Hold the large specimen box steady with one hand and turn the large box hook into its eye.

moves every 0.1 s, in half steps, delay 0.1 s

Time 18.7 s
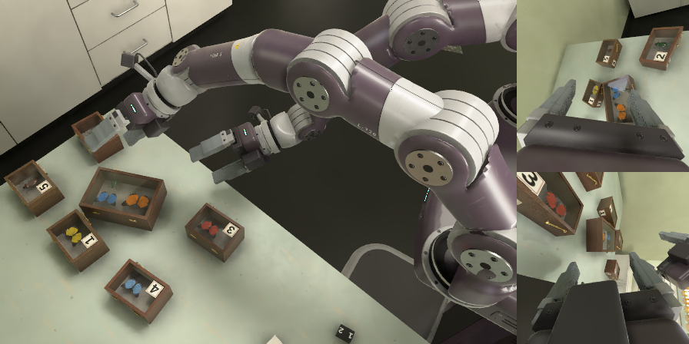C556 R475681381411537476464407490094e565601394 L434661382425563480539566564094e526592356

hold
hold
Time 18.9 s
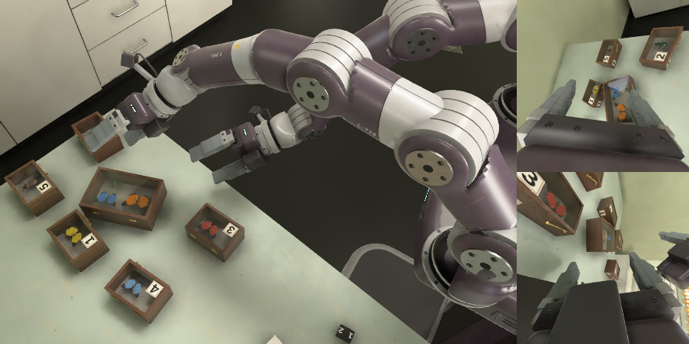C556 R475681381411537476464407490094e565601394 L434661382425563480539566564094e526592356

hold
hold
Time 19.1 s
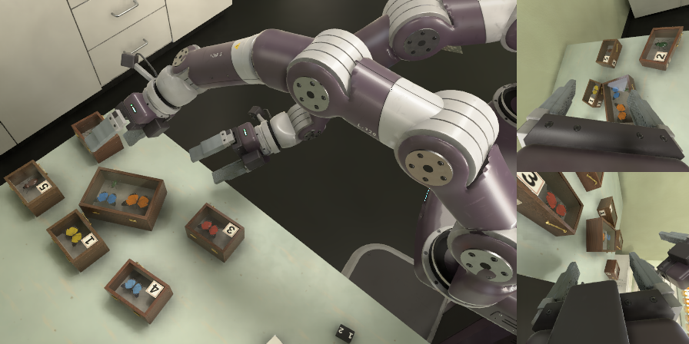C556 R475681381411537476464407490094e565601394 L434661382425563480539566564094e526592356

done
